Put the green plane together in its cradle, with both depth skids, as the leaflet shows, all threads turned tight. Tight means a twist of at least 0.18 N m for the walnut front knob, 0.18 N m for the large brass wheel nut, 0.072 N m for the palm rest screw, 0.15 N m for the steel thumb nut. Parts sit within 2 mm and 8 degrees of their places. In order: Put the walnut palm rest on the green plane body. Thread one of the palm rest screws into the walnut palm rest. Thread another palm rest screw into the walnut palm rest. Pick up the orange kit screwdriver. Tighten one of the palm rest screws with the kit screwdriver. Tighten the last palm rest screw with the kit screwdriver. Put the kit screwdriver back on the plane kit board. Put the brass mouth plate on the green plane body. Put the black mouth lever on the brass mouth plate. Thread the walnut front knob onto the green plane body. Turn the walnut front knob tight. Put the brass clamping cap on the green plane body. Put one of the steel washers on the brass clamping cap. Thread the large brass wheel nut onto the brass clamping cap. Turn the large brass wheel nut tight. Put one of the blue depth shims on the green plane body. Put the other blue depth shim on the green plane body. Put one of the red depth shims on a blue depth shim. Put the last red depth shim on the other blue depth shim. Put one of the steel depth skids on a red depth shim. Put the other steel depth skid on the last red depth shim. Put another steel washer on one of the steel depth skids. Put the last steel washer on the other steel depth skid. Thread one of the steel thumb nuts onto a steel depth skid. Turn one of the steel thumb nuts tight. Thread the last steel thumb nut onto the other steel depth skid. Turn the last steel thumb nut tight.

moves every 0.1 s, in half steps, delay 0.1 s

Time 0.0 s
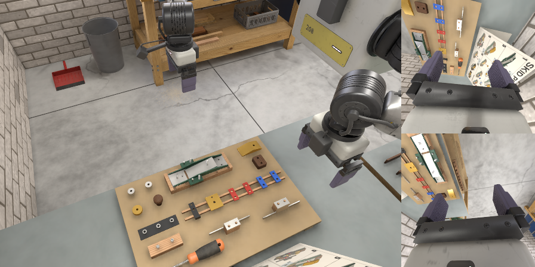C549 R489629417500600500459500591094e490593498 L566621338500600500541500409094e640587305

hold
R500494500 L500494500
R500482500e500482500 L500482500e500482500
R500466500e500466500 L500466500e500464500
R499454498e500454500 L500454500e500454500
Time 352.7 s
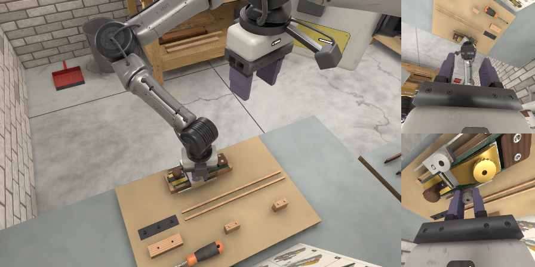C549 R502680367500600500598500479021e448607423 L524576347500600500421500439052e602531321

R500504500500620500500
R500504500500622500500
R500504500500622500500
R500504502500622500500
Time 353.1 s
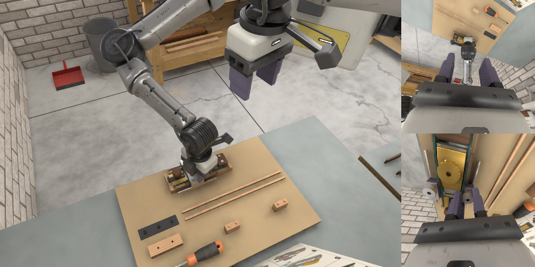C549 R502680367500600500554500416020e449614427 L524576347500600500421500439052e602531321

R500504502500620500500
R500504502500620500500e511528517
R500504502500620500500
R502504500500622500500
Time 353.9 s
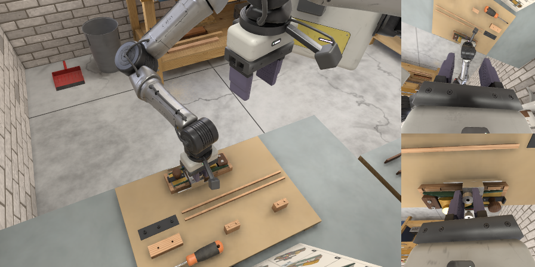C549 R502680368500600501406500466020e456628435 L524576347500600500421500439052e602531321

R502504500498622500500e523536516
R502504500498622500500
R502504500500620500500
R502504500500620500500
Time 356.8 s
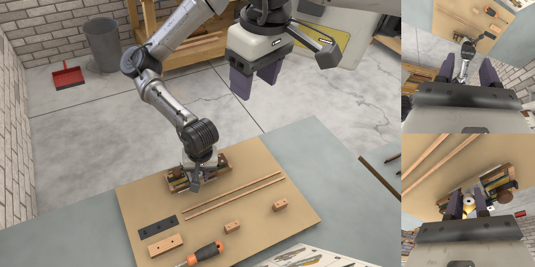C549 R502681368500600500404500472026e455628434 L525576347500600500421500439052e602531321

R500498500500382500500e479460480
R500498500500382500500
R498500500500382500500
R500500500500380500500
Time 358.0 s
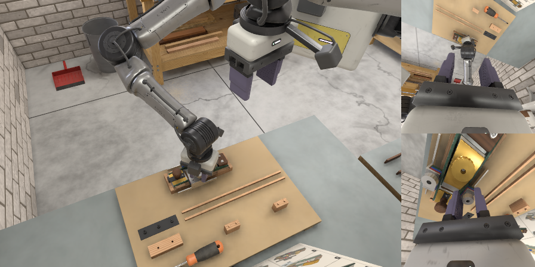C549 R502681368500600500598500483026e448606422 L525576347500600500421500439052e602531321

R500500500500430500500
R500500502
hold
R500500500500500500500
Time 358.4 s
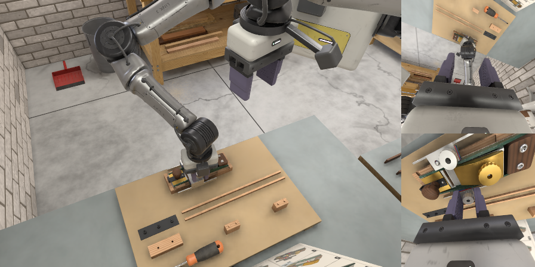C549 R502680368500600500597500525021e448604421 L525576347500600500421500439052e602531321

hold
R500500500500508500500
R500500500500550500500
R500500500500594500500
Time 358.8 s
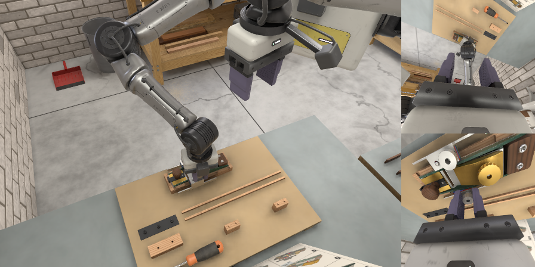C549 R502680368500600500600500509020e448605422 L525576347500600500421500439052e602531321

R500500500500614500500
R500500500500620500500
R500500500500620500500
R500500500498618500500
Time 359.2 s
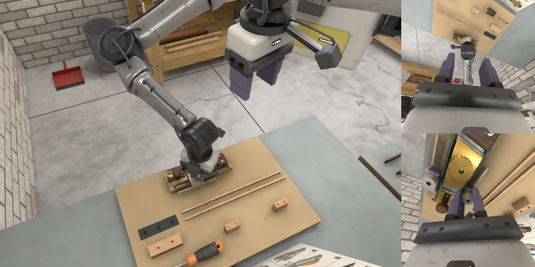C549 R502680368500600500571500429020e449612426 L525576347500600500421500439052e602531321

R500500500498620500500e507526517
R500500500500620500500
R500500500500618500500
R500500500500618500500
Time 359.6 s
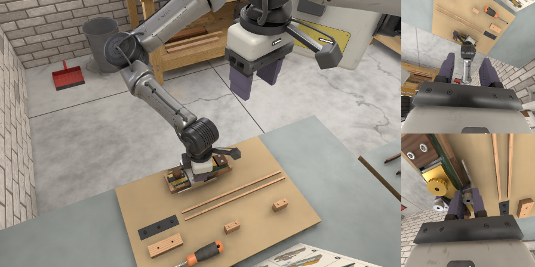C549 R502680368499600500500500400020e451619429 L525576347500600500421500439052e602531321

R500500500498620500500
R500500500498620500500
R500500500500620500500
R500500500500618500500e517530515
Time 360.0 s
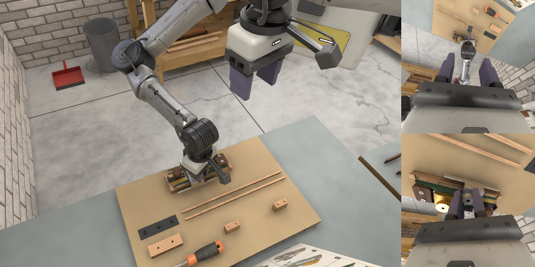C549 R502681368500600500422500437020e455626434 L525576347500600500421500439052e602531321

R500500500498620500500
R500500500498618500500
R500500500500618500500
R500500500500620500500
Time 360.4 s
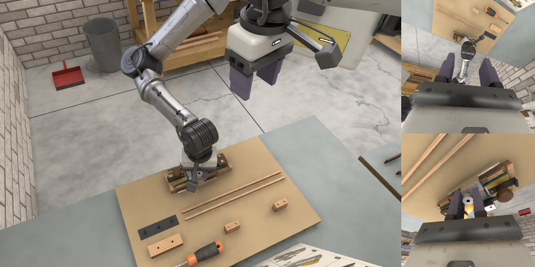C549 R502681368500600500405500532020e459634437 L525576347500600500421500439052e602531321

R500500500498620500500e527536516
R500500500498620500500
R500500500500618500500
R502500500500618500500
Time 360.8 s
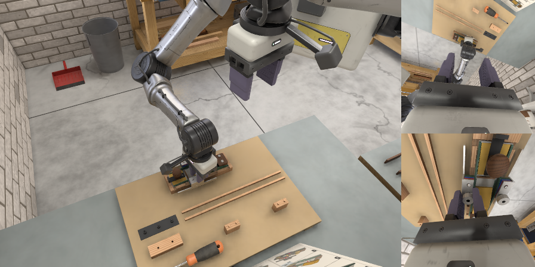C549 R502681368500600500456500590020e467642441 L525576347500600500421500439052e602531321

R502500500500620500500e545538513
R500500500498610500510
R500500500498570500507
hold
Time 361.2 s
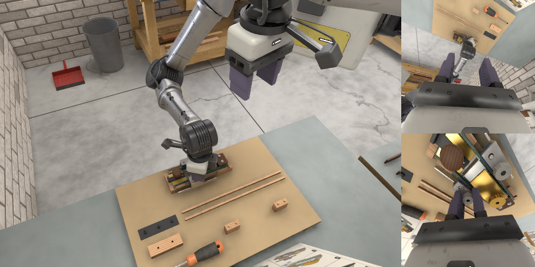C549 R502681368500600500539500592025e475650444 L525576347500600500421500439052e602531321

hold
hold
hold
hold
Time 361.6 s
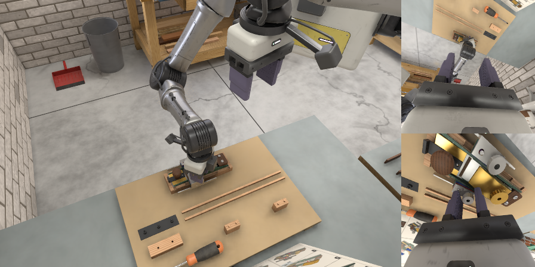C549 R502681368500600500540500592027e475650444 L525576347500600500421500439052e602531321

hold
R500500500500450500500
R500500500502402500500
R498498498502384500500e449456482
R500500498500382498500
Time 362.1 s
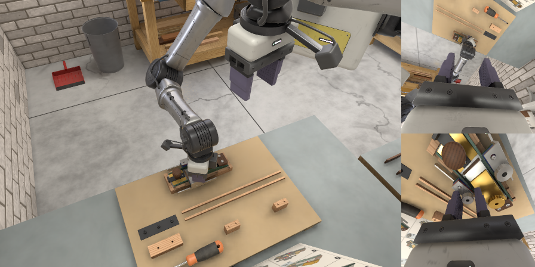C549 R502681368500600500483500599027e468644441 L524576347500600500421500439052e602531321

R500500500500382498500
R500500502500380500500
R500498500500380500500
R500498500500382500500
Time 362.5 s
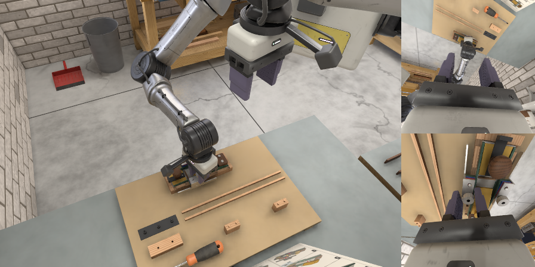C549 R502681368500600500418500558027e460635438 L525576347500600500421500439052e602531321

R500500500500382500500
R500500500502380500500e471458480
R498500500502380500500
R498500498500382500500
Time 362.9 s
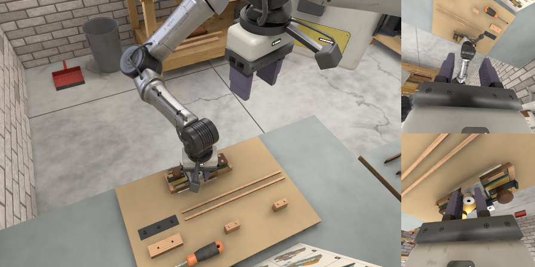C549 R502681368500600500404500472027e455627434 L525576347500600500421500439052e602531321

R500500500500382500500
R502500500500382500500
R500498500500380500500
R500498500502380500500
